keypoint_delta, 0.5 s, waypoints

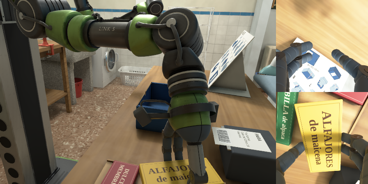R 83 262 278, 1 100 0, -16 0 99, 60, tips 0 -38 145, 12 39 147, -12 39 146. L 161 181 1037, 44 89 -14, -17 24 95, 34, tips 0 26 146, 12 -25 147, -12 -25 146. Base. Camera 1206, 1 37 93, 100 -3 0

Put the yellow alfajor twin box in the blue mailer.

R460454629530500534468499473t500519495i500482497m500482497 L500500501498501504500499495t500500500i500500500m500500500 B500500500
